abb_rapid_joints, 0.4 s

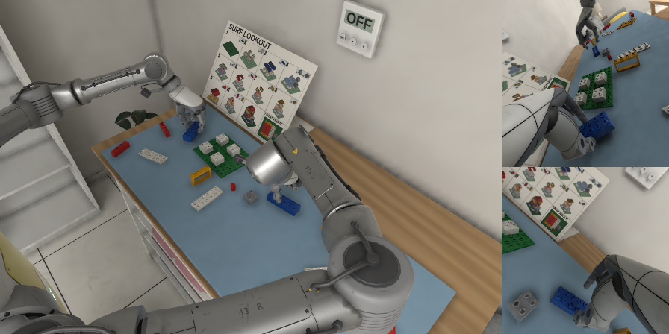R joints 79 53 -78 95 -124 64 -113, 680 -136 870, 0 -1 -100, 100 3 0, 27, tips 14 20 134, 16 81 135, 7 47 80, -11 44 71. L joints 50 51 -38 84 90 -70 -37, 712 276 844, 0 0 -100, -38 92 0, 13, tips 15 -30 134, 18 -71 135, 7 -47 75, -11 -44 66. Torso joints 655. Base. Camera 182 -453 1585, 51 46 -73, 66 -75 0
T_ROB_R: MoveAbsJ [78.6,52.6,-77.9,95.2,-124.3,63.6,-112.8], vmax, fine, tool0;
T_ROB_R: g_MoveTo 27.4;
T_ROB_R: Set_thumb [13.6,20.5,134.1];
T_ROB_R: Set_index [16.2,81.4,135.0];
T_ROB_R: Set_middle [6.8,46.8,79.8];
T_ROB_R: Set_ring [-11.0,43.7,70.9];
T_ROB_L: MoveAbsJ [49.9,51.4,-37.8,84.5,90.0,-70.1,-37.1], vmax, fine, tool0;
T_ROB_L: g_MoveTo 13.1;
T_ROB_L: Set_thumb [15.2,-30.0,133.6];
T_ROB_L: Set_index [17.7,-71.3,135.2];
T_ROB_L: Set_middle [7.0,-47.3,74.7];
T_ROB_L: Set_ring [-10.7,-43.9,66.1];
Set_torso [655.3];
Set_base [0.0,0.0,0.0];

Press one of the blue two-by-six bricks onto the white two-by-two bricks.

T_ROB_R: g_MoveTo 27.5;
T_ROB_R: Set_thumb [13.5,20.6,134.1];
T_ROB_R: Set_index [16.2,81.7,135.0];
T_ROB_R: Set_middle [6.8,46.8,80.0];
T_ROB_R: Set_ring [-11.0,43.2,70.5];
T_ROB_L: MoveAbsJ [49.6,53.5,-38.4,94.8,81.3,-66.9,-15.7], vmax, fine, tool0;
T_ROB_L: g_MoveTo 0.0;
T_ROB_L: Set_thumb [18.1,-59.6,122.7];
T_ROB_L: Set_index [21.4,-42.1,124.0];
T_ROB_L: Set_middle [7.0,-47.3,70.7];
T_ROB_L: Set_ring [-10.7,-45.0,61.3];
Set_base [0.0,-0.1,0.0];
